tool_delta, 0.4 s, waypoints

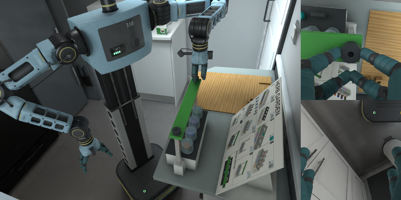R -358 767 558, 0 100 0, 81 0 59, 112, tips 19 -66 131, 19 66 131, -19 66 131, -19 -66 131. L 147 509 756, 0 100 0, 30 0 95, 22, tips 18 19 129, 19 -19 130, -19 -5 126, -19 4 126. Base. Camera 761, -9 62 78, 99 14 0

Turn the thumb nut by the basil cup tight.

R500500500500500500500i500500500m500500500 L500500499500500500511t500507500i500493500m500491502r500510502 B500500500
